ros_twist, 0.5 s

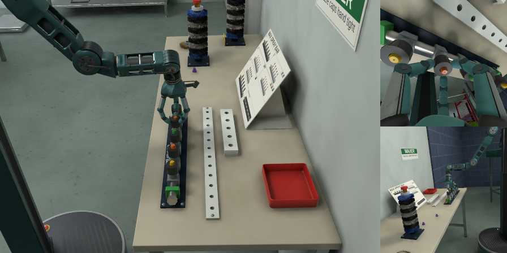R 526 -117 114, -10 -19 -98, -46 -86 22, 40, tips 0 -30 152, 23 14 152, -24 14 152. Base. Camera 143 -1209 895, 31 75 -58, 92 -40 -3

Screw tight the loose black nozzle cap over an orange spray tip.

twist: {linear: {x: 0.000, y: 0.000, z: -0.006}, angular: {x: 0.00, y: 0.01, z: 2.11}}
gripper: {position: 0.039}
thumb: {thumb_x: 0.000, thumb_y: 0.000, thumb_z: 0.000}
index: {index_x: 0.000, index_y: 0.000, index_z: 0.000}
middle: {middle_x: 0.000, middle_y: 0.000, middle_z: 0.000}
cmd_vel: {linear: {x: 0.000, y: 0.000}, angular: {z: 0.000}}
